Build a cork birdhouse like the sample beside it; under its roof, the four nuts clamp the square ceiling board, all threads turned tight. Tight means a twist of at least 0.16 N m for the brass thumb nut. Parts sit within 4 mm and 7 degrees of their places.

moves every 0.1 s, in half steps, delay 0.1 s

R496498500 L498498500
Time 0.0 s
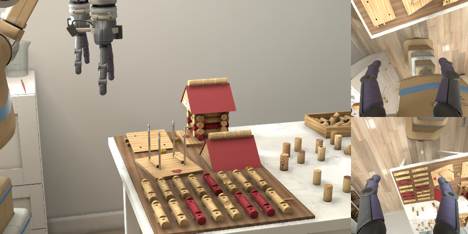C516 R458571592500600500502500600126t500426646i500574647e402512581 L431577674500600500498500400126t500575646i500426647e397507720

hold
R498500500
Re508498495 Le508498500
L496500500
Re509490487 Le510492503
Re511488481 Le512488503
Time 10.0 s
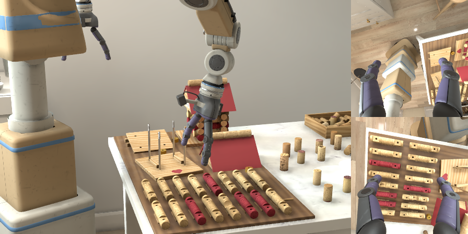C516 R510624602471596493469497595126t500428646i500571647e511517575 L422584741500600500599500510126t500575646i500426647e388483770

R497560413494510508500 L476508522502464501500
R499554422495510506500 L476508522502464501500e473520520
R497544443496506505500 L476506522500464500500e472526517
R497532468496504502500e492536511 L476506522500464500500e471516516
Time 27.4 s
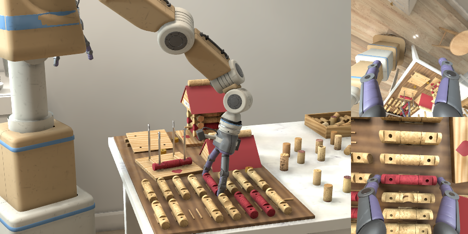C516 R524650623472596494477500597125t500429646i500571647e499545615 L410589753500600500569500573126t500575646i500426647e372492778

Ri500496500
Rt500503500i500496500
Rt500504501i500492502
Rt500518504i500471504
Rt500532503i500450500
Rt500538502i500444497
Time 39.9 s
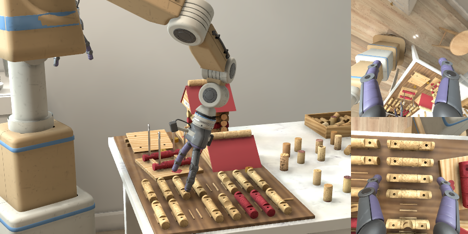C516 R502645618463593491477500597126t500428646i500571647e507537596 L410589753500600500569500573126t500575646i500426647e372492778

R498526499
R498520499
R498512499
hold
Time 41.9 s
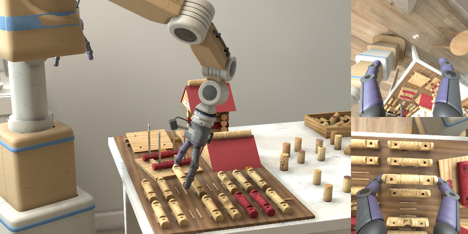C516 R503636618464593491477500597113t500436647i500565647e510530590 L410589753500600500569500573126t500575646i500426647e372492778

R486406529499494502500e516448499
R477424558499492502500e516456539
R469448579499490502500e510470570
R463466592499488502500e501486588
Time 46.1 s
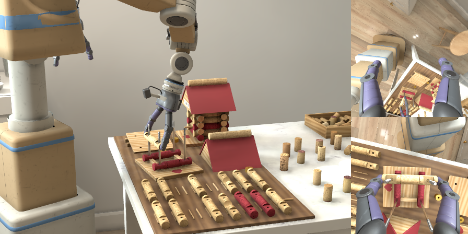C516 R483634659466593484459501591113t500436647i500565647e499533630 L410589753500600500569500573126t500575646i500426647e372491778

R500550497
R500540497
R498528499
R497518498
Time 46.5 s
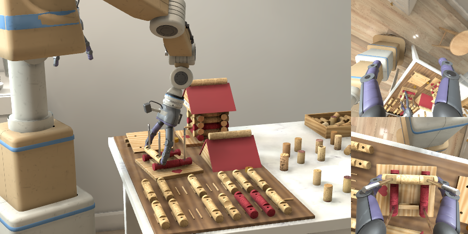C516 R483643659466593484459501591113t500436647i500565647e492539634 L410589753500600500569500573126t500575646i500426647e372491778

R500508497
hold
hold
R501498496
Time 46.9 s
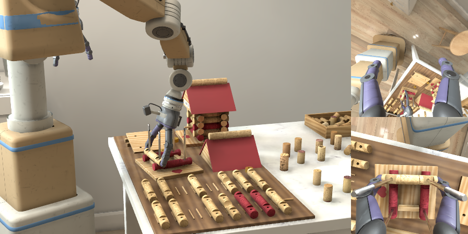C516 R483643659467593483459502591113t500435646i500565647e491539635 L410589753500600500569500573126t500575646i500426647e372491778

R498494496
R498494496
R496496495
R497496498
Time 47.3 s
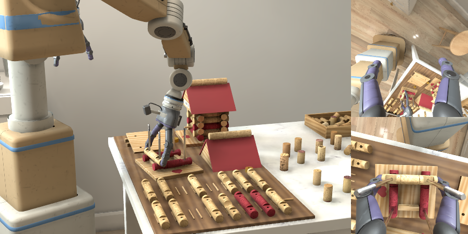C516 R483643659467593484459501591113t500435646i500565647e492539634 L410589753500600500569500573126t500575646i500426647e372492778

R498498499502500501500
R501498498
R502498497
R502498494
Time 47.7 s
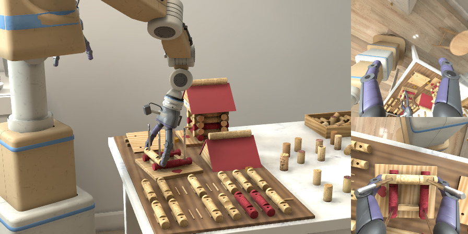C516 R483643659466593484459501591113t500435646i500565647e492539634 L410589753500600500568500573126t500575646i500426647e372491778

R500498493
R498498493
R495500496
R497500498
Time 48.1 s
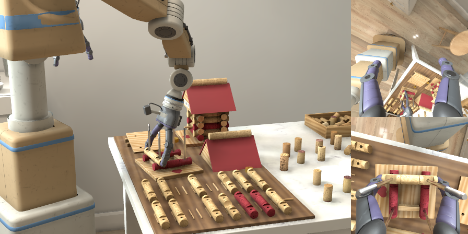C516 R483643659466593484459501591113t500435646i500565647e493539634 L410589753500600500569500573126t500575646i500426647e372491778

R498498499
R501500498
R502500497
R499500494
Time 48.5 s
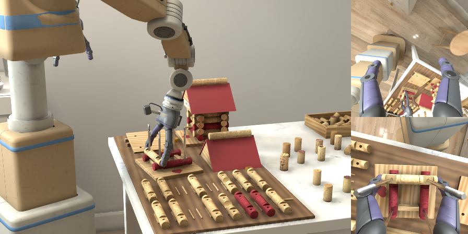C516 R483643659466593484459501591113t500435646i500565647e492539634 L410589753500600500569500573126t500575646i500426647e372491778

R500500493
R499500494
R498502496
R498504496
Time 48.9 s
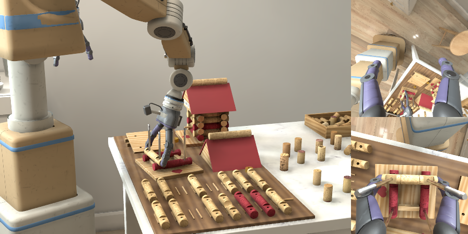C516 R483643659466593484459501591113t500435646i500565647e492539634 L410589753500600500569500573126t500575646i500426647e372491778

R498506496
hold
hold
R498498496
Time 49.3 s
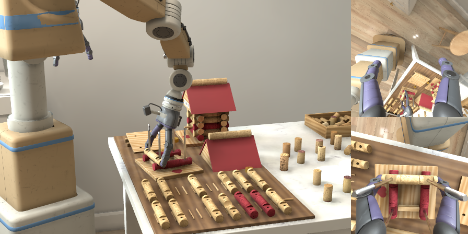C516 R483643659467593484459502591113t500435646i500565647e491540635 L410589753500600500569500573126t500575646i500426647e372491778

R500494497
R501494496
R500496497
hold
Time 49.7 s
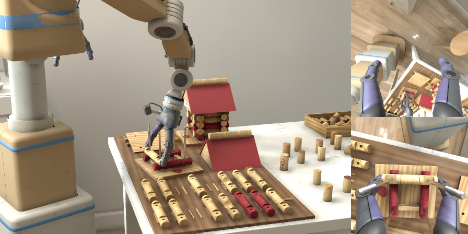C516 R484643659466593484459501591113t500435646i500565647e492539634 L410589753500600500569500573126t500575646i500426647e372492778

R495498496
hold
R496498495
R498498493
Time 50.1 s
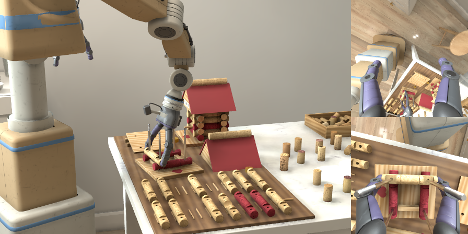C516 R483643659466593484459500591113t500435646i500565647e492539634 L410589753500600500569500573126t500575646i500426647e372491778

R500498493
R501498496
R501498498
R498496499
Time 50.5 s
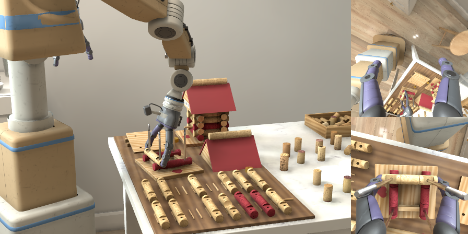C516 R483643659466593484459500591113t500435646i500565647e492539634 L410589753500600500569500573126t500575646i500426647e372491778

R496496499
R495498496
R496498495
R498498493
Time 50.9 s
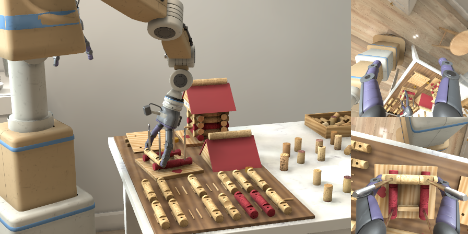C516 R483643659466593484459500591113t500435646i500565647e492539634 L410589753500600500569500573126t500575646i500426647e372491778

R500498493
R501498496
R500500497
R498500499
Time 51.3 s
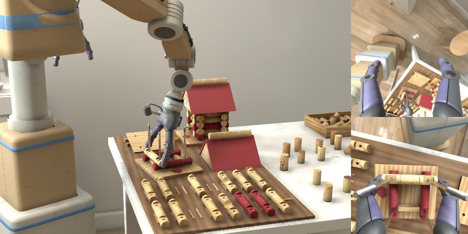C516 R483644659466593484459500591113t500435646i500565647e492540634 L410589753500600500569500573126t500575646i500426647e372491778

R497502498
hold
hold
Rt500528502i500457500
Rt500510502i500485503
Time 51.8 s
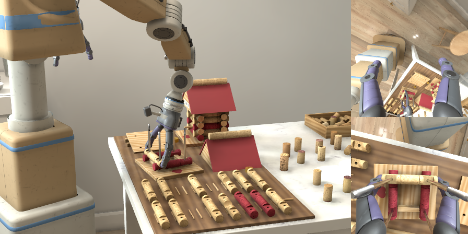C516 R483644659466593485459500591114t500435646i500566647e492540634 L410589753500600500569500573126t500575646i500426647e372491778

Rt500499500i500501500
Rt500497500i500503500
Rt500496500i500504501
hold
Rt500496500i500501500
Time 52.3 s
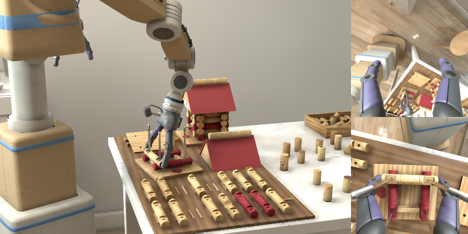C516 R483645659466593485459500591124t500430646i500571648e491540634 L410589753500600500569500573126t500575646i500426647e372492778

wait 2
Ri500501499
R498492496t500501500
R498472496
R500448497e538462483
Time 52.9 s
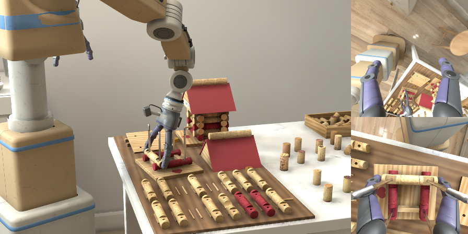C516 R483642659466593485459500591125t500428646i500571647e493539633 L410589753500600500569500573126t500575646i500426647e372491778

R501420496
R499404494499498502500
R500414493499488502500
R502436491499476502500
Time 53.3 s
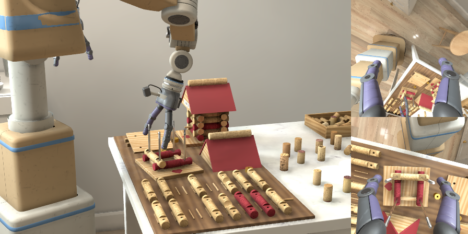C516 R483625659467593483456500590125t500429646i500571647e503527628 L410589753500600500569500573126t500575646i500426647e372492778

R504458491499468502500
R507470488499464502500
R508482483500462500500
R510490480500462500500
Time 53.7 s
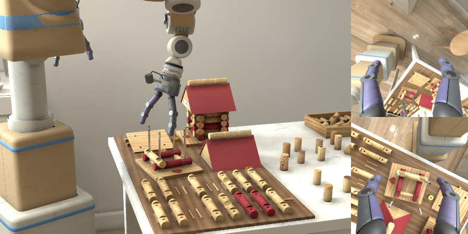C516 R485619657472593476435500576125t500429646i500571647e503522630 L410589753500600500569500573126t500575646i500426647e372492778

R513494480500462500500
R511498478500462500500
R511502478500462500500
R511504478500462500500
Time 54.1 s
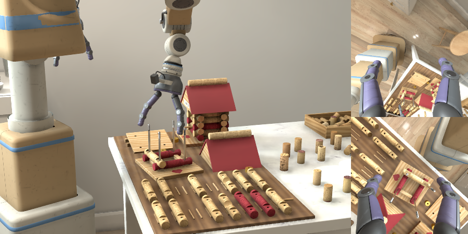C516 R488619652480593469416500554125t500429646i500571647e502520633 L410589753500600500569500573126t500575646i500426647e372492778

R511506478500462500500
R511508478500462500500e492494517
R510508480500464500500
R510508480498464499500
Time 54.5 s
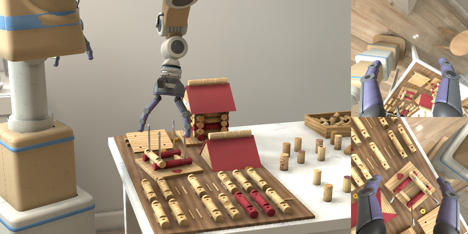C516 R491621648489593464404500529125t500429646i500571647e501518635 L410589753500600500569500573126t500575646i500426647e372492778

R512508481500462500500
R512508481500462500500
R511508478501462498500
R508508479501462498500
